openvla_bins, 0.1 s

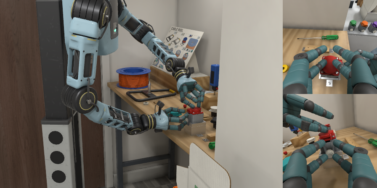R 174 97 1464, 94 -10 34, 34 47 -81, 16, tips 19 -17 130, 19 15 130, -19 14 129, -19 -12 128. L 229 35 1467, 35 75 -56, -91 13 -40, 11, tips 19 14 131, 19 -14 131, -19 -14 131, -19 14 131. Base. Camera 575, -1 -96 -28

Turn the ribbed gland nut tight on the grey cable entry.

128 128 128 128 128 128 58 128 128 128 128 128 128 128 129 128 128 127 128 128 128 128 128 128 128 27 128 128 128 128 128 128 128 128 128 128 128 128 128 128 128
